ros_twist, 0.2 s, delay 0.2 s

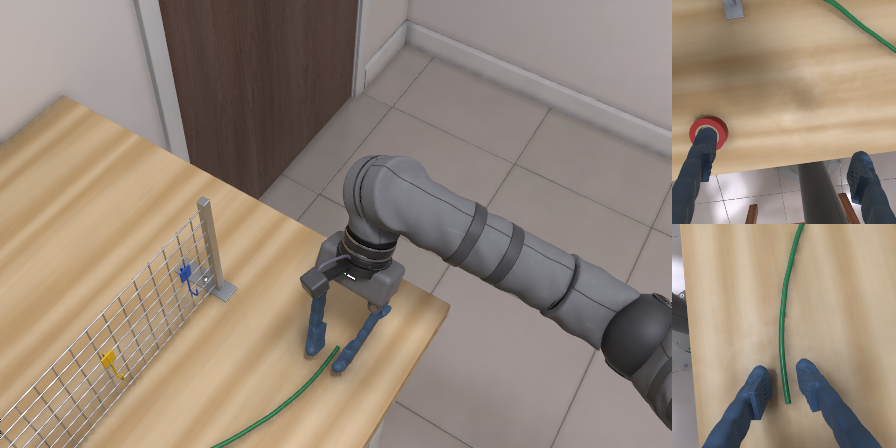R 559 -172 27, -12 40 -91, 96 29 0, 25. L 437 226 165, 0 0 -100, 0 -100 0, 124. Camera 251 113 891, 43 -40 -81, -64 -77 4

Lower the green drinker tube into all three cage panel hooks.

right_twist: {linear: {x: -0.003, y: 0.000, z: -0.002}, angular: {x: 0.01, y: -0.01, z: 0.00}}
right_gripper: {position: 0.014}
left_twist: {linear: {x: 0.000, y: 0.000, z: 0.000}, angular: {x: 0.00, y: 0.00, z: 0.00}}
left_gripper: {position: 0.124}
